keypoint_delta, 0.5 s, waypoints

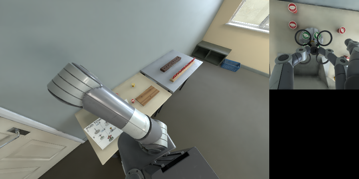R -323 746 472, -10 97 21, 70 -8 71, 18, tips 0 -21 175, 30 94 176, 0 20 177, -30 95 176. Base. Camera 1818, 0 78 62, 100 0 0

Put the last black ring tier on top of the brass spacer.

R503545501506499506483502489t500516494i500500500m500477491r500500500 B500500500
